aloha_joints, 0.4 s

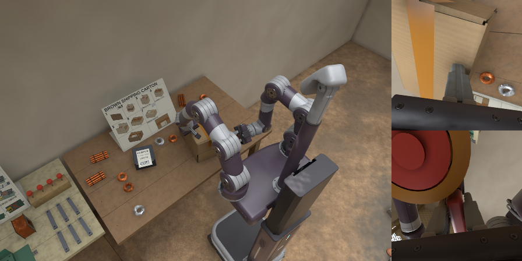R joints -10 1 65 117 -72 -90 -43, 269 63 318, 14 99 -1, -77 10 -63, 26. L joints 2 26 24 98 49 32 -51, 484 114 208, 17 -40 -90, 14 92 -38, 0. Torso joints 779. Base. Camera -360 666 1494, 51 -35 -78, -57 -82 -1
[0.037, 0.455, 0.415, 1.713, 0.858, 0.561, -0.884, 0.00, -0.173, 0.022, 1.134, 2.046, -1.262, -1.576, -0.745, 0.28, 0.779, 0.000, 0.000, 0.000]

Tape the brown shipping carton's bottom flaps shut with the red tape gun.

[0.033, 0.469, 0.425, 1.705, 0.869, 0.547, -0.896, 0.00, -0.208, -0.051, 1.201, 2.071, -1.221, -1.588, -0.969, 0.16, 0.779, 0.000, 0.000, 0.000]
